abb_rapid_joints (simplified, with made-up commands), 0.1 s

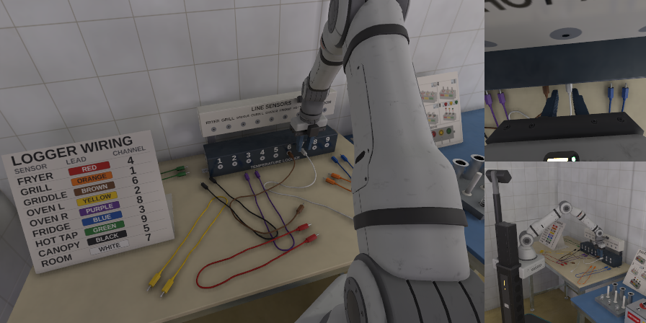R joints 43 48 86 4 40 -23, 538 -432 74, 12 -5 -99, -40 -92 -1, 27. Torso joints 561. Base. Camera 70 199 568, 65 -49 -58, -63 -78 -5
MoveAbsJ [43.1,47.8,85.5,4.4,39.7,-22.5], v10, fine, tool0;
g_MoveTo 26.5;
Set_torso [561.1];
Set_base [0.0,0.0,0.0];

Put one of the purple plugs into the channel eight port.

MoveAbsJ [40.1,44.2,89.1,3.8,39.7,-19.1], v200, fine, tool0;
Set_base [-0.1,0.0,0.0];
